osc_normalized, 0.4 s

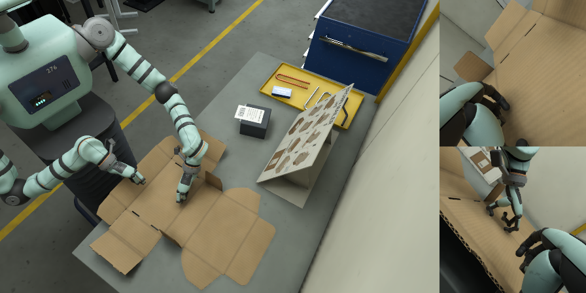R 391 10 872, 24 6 -97, 94 24 25, 32, tips 12 8 92, 13 69 91, 5 36 63. L 541 103 823, 1 1 -100, -33 94 1, 29, tips 12 -11 91, 13 -69 91, 5 -37 62. Base. Camera 926 -173 1773, -36 45 -81, 77 64 1

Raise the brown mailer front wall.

[0.294, 0.015, 0.068, -0.007, 0.060, -0.090, 0.31, -0.006, 0.009, -0.005, 0.000, 0.000, 0.000, 0.000, 0.000, 0.000, 0.001, 0.000, -0.004, 0.000, 0.000, 0.000, 0.23, 0.003, 0.006, 0.000, 0.000, 0.000, 0.000, 0.000, 0.000, 0.000, 0.000, 0.000, 0.000]
